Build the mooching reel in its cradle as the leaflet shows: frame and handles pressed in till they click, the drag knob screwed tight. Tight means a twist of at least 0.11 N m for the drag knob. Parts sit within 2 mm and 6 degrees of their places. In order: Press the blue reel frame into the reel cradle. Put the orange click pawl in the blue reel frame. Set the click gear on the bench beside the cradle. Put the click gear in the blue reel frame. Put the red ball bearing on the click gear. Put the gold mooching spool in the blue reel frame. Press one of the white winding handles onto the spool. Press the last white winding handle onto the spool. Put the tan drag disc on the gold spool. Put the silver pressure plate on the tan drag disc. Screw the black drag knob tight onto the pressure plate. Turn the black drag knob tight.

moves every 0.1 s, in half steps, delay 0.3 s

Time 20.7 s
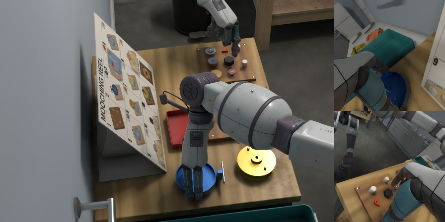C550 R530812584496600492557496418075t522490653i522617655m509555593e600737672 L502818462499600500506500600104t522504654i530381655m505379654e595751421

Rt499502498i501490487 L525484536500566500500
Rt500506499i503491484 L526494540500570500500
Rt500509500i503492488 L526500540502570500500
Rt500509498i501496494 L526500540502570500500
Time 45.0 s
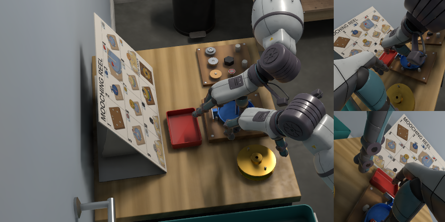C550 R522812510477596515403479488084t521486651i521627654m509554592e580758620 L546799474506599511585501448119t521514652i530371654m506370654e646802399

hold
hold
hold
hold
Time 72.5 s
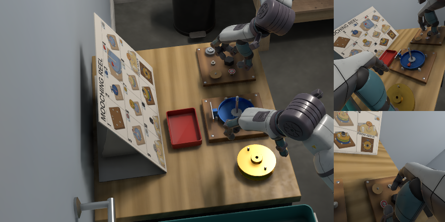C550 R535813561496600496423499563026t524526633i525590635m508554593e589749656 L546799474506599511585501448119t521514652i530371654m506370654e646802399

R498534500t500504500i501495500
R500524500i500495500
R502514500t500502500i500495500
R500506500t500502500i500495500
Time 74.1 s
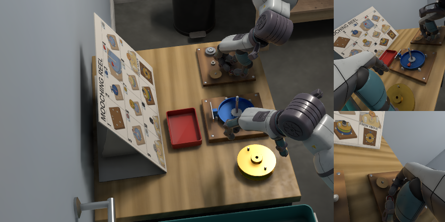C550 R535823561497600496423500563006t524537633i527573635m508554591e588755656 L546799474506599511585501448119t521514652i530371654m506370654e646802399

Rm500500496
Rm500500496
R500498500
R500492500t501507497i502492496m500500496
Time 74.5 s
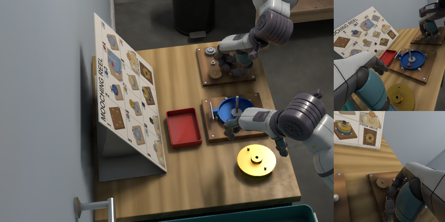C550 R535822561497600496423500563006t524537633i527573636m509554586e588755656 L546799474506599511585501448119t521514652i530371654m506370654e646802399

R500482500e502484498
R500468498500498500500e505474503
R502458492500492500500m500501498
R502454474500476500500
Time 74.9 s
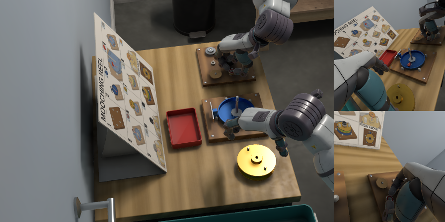C550 R535822561497600496423500563006t524537634i527573636m509554581e588755656 L546799474506599511585501448119t521514652i530371654m506370654e647802399

R499452455500458500500
R499456438500442500500e505480503
R497460430498432500500e505486505
R498462426498428500500e503494505
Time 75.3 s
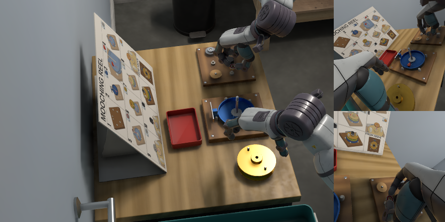C550 R536813557497600496416500554006t524537634i527573636m509555579e589750656 L546799474506599511585501448119t521514652i530371654m506370654e646802399

R498464424498428502500e500506502
R498464422496428501500e495510493
R499470420496432499500e490516488
R497478420496440499500e487518475
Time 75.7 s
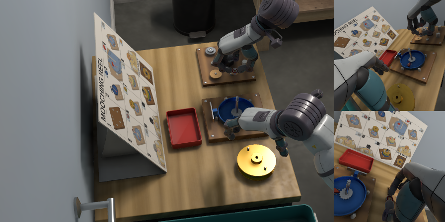C550 R535804543500600496400500509006t524537634i527573636m509555579e589747656 L546799474506599510585501448119t521514652i530371654m506370654e647802399

R499496426498452500500e484522468
R498502440498468502500
R499508457498482502500
R498508471496490499500
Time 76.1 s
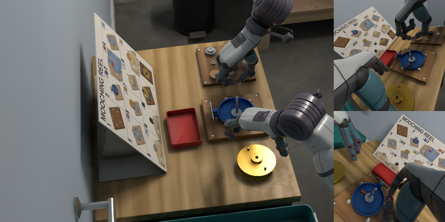C550 R535799526502600497407501463006t524537634i527573636m509555579e587749652 L546799474506599510585501448119t521514652i530371654m506370654e646802399

R500506480498492500500
R500504490
hold
hold
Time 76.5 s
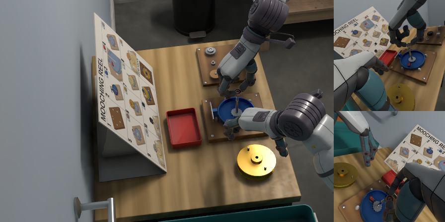C550 R535800518502600496412500452006t524537634i527573636m509555579e585752646 L546799474506599510585501448119t521514652i530371654m506370654e646802399

R500500500
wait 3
R500502500
R498504498
R498508498
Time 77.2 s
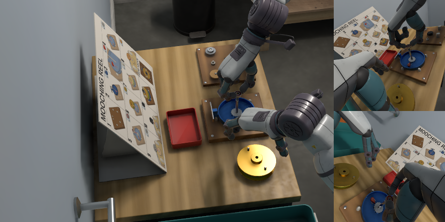C550 R535801517502600496413500450006t524537634i527573636m509555579e584752645 L546799474506599511585501448119t521514652i530371654m506370654e646803399

R498510498
R500512500
R500510500
R500508500
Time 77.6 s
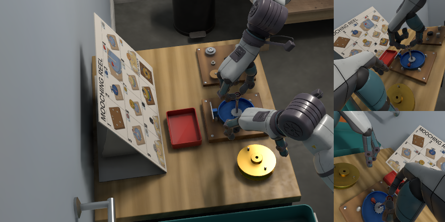C550 R535802516502600496413500450006t524537634i527573636m509555579e584753644 L546799474506599511585501448119t521514652i530371654m506370654e646803399

hold
R500500500
hold
hold
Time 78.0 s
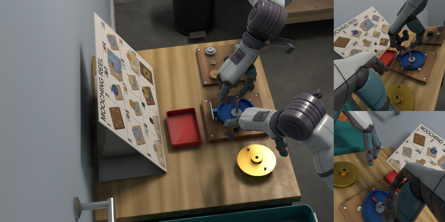C550 R535804516502600496413500450006t524537634i527573636m509555579e584754644 L546799474506599511585501448119t521514652i530371654m506370654e646803399

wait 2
R500520500
R500540500e498518502
R500554500e498520502
R500552500
R500546500
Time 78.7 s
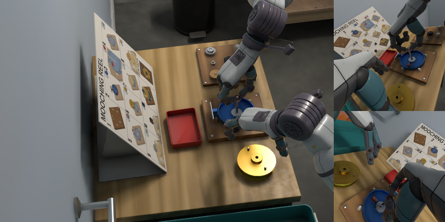C550 R535806516502600496413500450006t524537634i527573636m509555579e584755645 L546799474506599511585501448119t521514652i530371654m506370654e646803399

R500536500t502507497i501492495m500501500
R500524500
R500518500
hold
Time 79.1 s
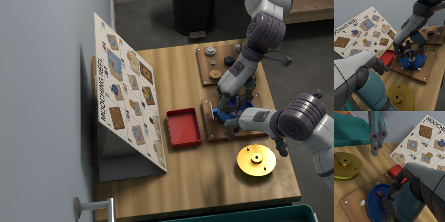C550 R534816516502600496413500450006t524537634i527573636m509555579e583760645 L546799474506599511585501448119t521514652i530371654m506370654e647802399

hold
hold
hold
hold
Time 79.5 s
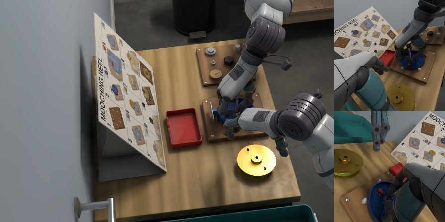C550 R534819516502600496413500450007t526537634i527573635m509556579e583763645 L546799474506599511585501448119t521514652i530371654m506370654e646802399

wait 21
Rt500504499i501496498 L500522500
Rt499500500i500499500 L500544500500498500500
Rt500499500i500501500 L500564498
R500496500 L500570498500498500500
R500486500t501498500i500502500 L500562500
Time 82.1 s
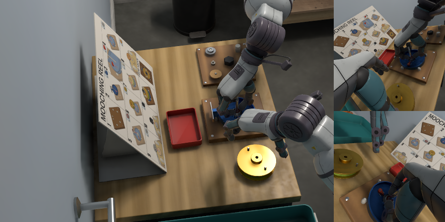C550 R534819516502600496413500450007t525537634i527573635m509556579e583763645 L546802474506599511586501448119t521514652i530371654m506370654e647803399

R500474500t500497500i499506500m500499505 L502550500
R500458500t499495500i498509500m500498509e503470497 L502536500
R499446506t499492501i499511500m500498509 L502528500
R494444538502502500500t499491501i499511500m500500507 L500518500
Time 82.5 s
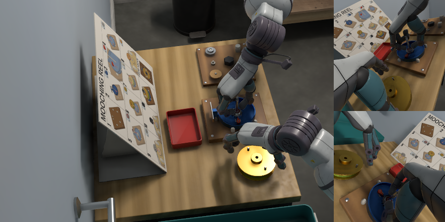C550 R534817516502600496413500450009t526535634i527574635m509556579e583762645 L545815474506599511586500449119t521514652i530371654m506370654e652808400

R492458576504506501500i499508500m500501505 L500514500
R501478611503506503500t499497499m500501504e532484589
R518496627503506503500t500500498e542492607 L500502502
R533508630m500500501e551502615
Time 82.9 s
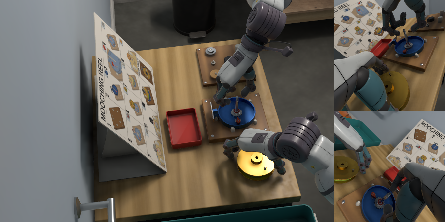C550 R534806524501600497412500452026t525525635i525589636m509554590e586755651 L546821473506599511586501449119t521514652i530371654m506370654e655811401

R543512624502504498500e557506615
R542514607502504498500e556504600
R534510587e550502580
R525508565 Le500494498
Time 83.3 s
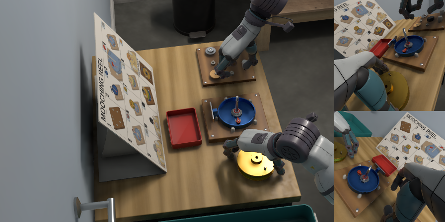C550 R538806547499600498411499455027t524525633i525590636m508555593e593755668 L546822474505599511586501449119t521514652i530371654m506370654e655811401

R518506549502502498500
R513504534
R509504522
R504502511
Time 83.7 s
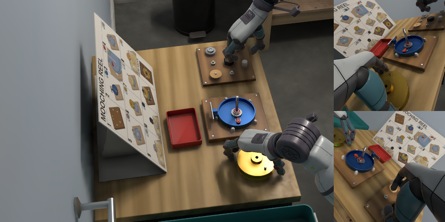C550 R545808564499600499410499456027t524525633i525590636m508555593e604756686 L546821474505599511586501449119t521514652i530371654m506370654e655811401

R501502504
hold
hold
hold
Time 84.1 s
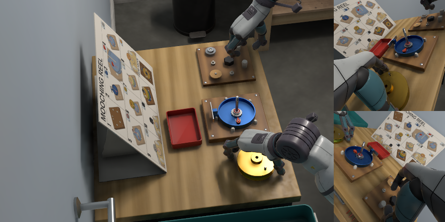C550 R547809568499600500410499457027t524525633i525590636m508555593e607756690 L546822474506599511586501449119t521514652i530371654m506370654e655811400

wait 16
Lt500493501i500501500m500502500
L500502500t500490502i500505501m500506501
Lt500491501i500505500m500506500
Lt500494500i500506500m500505500
Lt500501500i500505500m500505500
Li500506500m500505500
Li500501500m500505500
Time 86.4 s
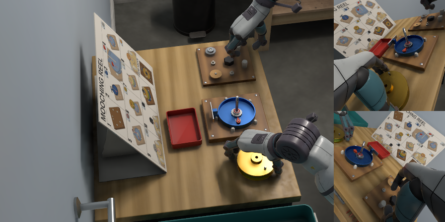C550 R547809568500600500410500457027t524525633i525590636m508555593e607756690 L546822474506599511586501449110t521506653i530376655m506375655e655811400

Rt500498505i500505506m500500505 Lm500505500
Rt500488515i501517516m499502525 Lm500505500
Rt502474519i504529517m498527550 Lm500505500
Rt498469513i508527510m500566552 Lm500505500
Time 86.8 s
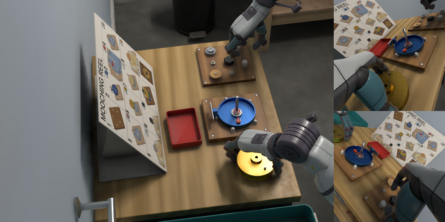C550 R547809568500600500410500457027t524525633i525590636m508555593e607756690 L546822474506599511586500449106t521507653i530381654m506381654e655811400

Rt497476504i507519502m502563533 Lm500505500
Ri505509500m503546510 Lm500505500
Rt498494499m501520500 Lt500496501i500504501m499500500
Lt500495501m500499500
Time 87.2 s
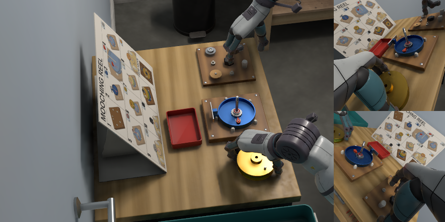C550 R547809568500600500410500457081t525500653i529620654m506582645e607756690 L546822474506599511586501449103t521507653i530380654m506387654e655811400

Lt500495501i500504501
Rm500501500 Lt500485502i500509501m500505500
Lt500475502i500516501m500509499
Lt501472502i500518501m500510499
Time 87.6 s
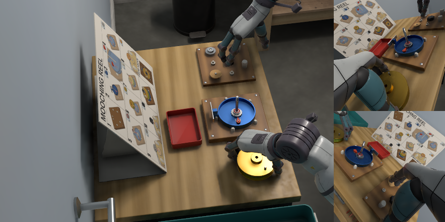C550 R547809568500600500410500457119t521487652i533628654m509629655e607756690 L546822474506599511586500449101t522506653i530382655m506388654e655811400

Li500518501
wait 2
Rt500503501i500497500m500497500 L500492500i499517501
R500498500t500506501i500494500m500493500 L500484500
Rt500509501i500492500m500491500 L500474500
Rt500510500i500493499m500490500 L500466502
R500500500502500500500t500510500i501492499m500489500 L498452508500504500500
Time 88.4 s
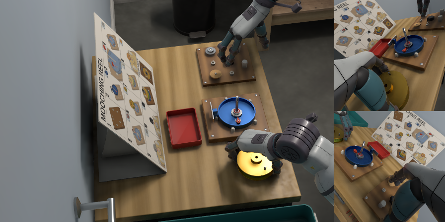C550 R547809568500600500410500457118t521488652i533624655m509628654e607756690 L546821474506599511586501449096t521503654i530384655m506390654e655810400

Rt500510500i501491500m500489500 L496440518500508500500
Rt500510500i500490500m500489500 L489430543500522500500
Rt500511500i500490500m500490500 L481424570500536500500
Rt500511500i500490500m500489500 L476426593498544500500
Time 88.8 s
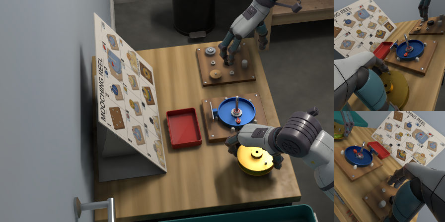C550 R547809568500600500410500457096t521500653i533615655m509617654e607756690 L546814474506599511586501449096t521503654i530384655m506390654e652808400

R500502502t500511500i500490500m500489500 L474434603500544500500
Rt500510500i500489500m500489500 L475456605500534500500
Rt500509500i500490500m500490500 L476478601502522500500
Rt500508500i500495500m500495500 L480496584502512498500
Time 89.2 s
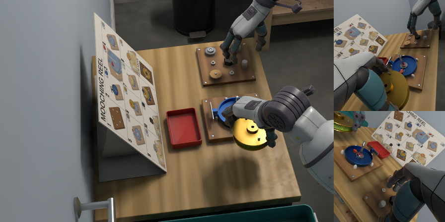C550 R547809568499600501410500457070t521513653i534602655m509603655e607756690 L542799487507599508572500431096t521503654i530384655m506390654e637792399

Rt500502500i500497500m500496500 L484504564502506500500
Rt500503500 L488506547502502500500
Rt500501500i500497500 L492504535502502500500
Rt501506499i500496499m500497499 L495504525
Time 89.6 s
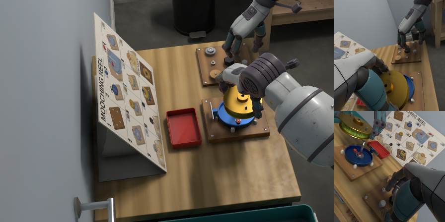C550 R547809569499600501410500457046t521524653i534590655m509591655e607756690 L538793508510599506558499418096t521503654i530384655m506390654e621770403

Rt501500500i500500499m501500500 L496504518
Rt500500501i500502500m500501500
Rt500499500 L500500502
hold
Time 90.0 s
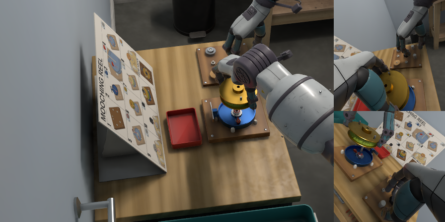C550 R547809568499600501410500457040t521527653i534587655m509588654e607756690 L536794516510599506556499417096t521503654i530384655m506390654e616762406

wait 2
L502502500
L502506498
L500510498
L500512498
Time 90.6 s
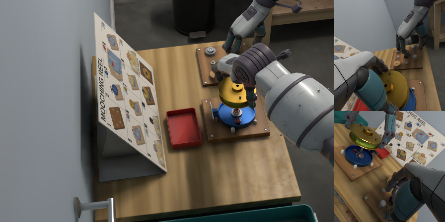C550 R547809568499600501410500457041t522528653i534589655m509589654e607756690 L535795517510599507556500417096t521503654i530384655m506390654e616762406

L500512500
L500510500
hold
hold
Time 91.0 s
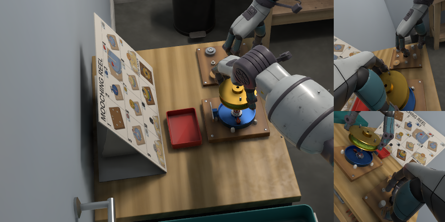C550 R547809568499600501410500457041t522528653i534589655m509589654e607756690 L536797517510599507556500417096t521503654i530384655m506390654e616763406

hold
L500518500
L500536500
L500546500
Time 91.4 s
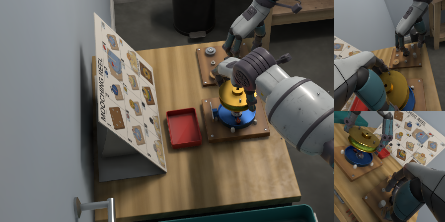C550 R547809568499600501410500457041t522528653i534589655m509589654e607756690 L536798517509599507556500417096t521503654i530384655m506390654e617763406

L500544500
L500538500
L502528500
L502520500
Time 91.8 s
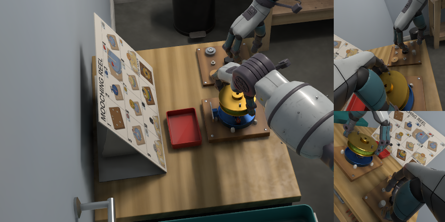C550 R547809568499600501410500457041t522528653i534589655m509589654e607756690 L536804517510599507556500417096t521503654i530384655m506390654e617765405

L500516500
hold
hold
hold
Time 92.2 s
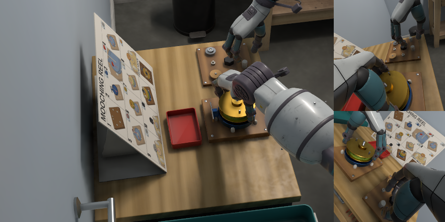C550 R547809568499600501410500457041t522528653i534589655m509589654e607756690 L536811517510599506556500417096t521503654i530384655m505390654e617766405

R502520500t499501500i500499500m500499500 Lt501479502i499514501m501507500
R502538500t499504500i500495500m500495500 L500500500t500492501i499505501m500503500
R500544500 Lt500501500i500499500m500499500
R500536500t500504500i500495500m500495500
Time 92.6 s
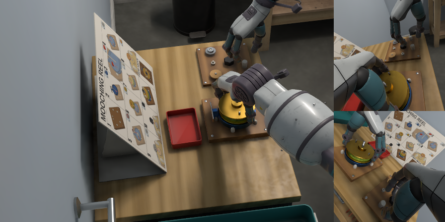C550 R547809568499600501410500457041t522528653i534589655m509589654e607757690 L536812517510599506556500417096t521503654i530384655m506390654e617767405

R500526500t500503500i500495500m500495500 Lm500499500
R500516500t500503500i500495500m500495500 Lt500500501i500499500m500499500
Rt500503500i500495500m500495500 Lt500501500i500498500m500497500
Rt500503500i500495500m500495500 Lt500505499i500496501m500491500
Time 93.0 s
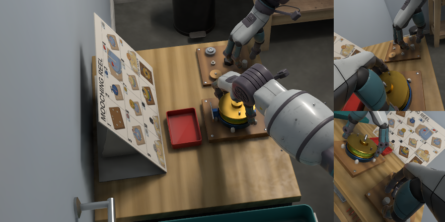C550 R547816568499600501410500457032t521532653i534584655m509584654e606761690 L535812517510599506556500417101t521506653i530382655m506389654e618767405

Rt500503500i500495500m500495500 Lt501507498i500491499m500486500
Rt500504500i500495500m500495500 Li500492498m500485500
Rt500504500i500495500m500495500 Lt500503499i500495499
Rt500504500i500495500m500495500
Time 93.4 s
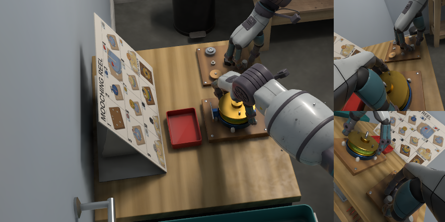C550 R547818568499600501410500457022t521535653i534578655m509578654e606762690 L536812517510599506556500417107t521508653i530378655m505385654e618767405

Rt500504500i500494500m500495500
Rt500499500i500494500m500495500
Rt500505499i499498499m500498499
Rt501515496i498495497m500495497
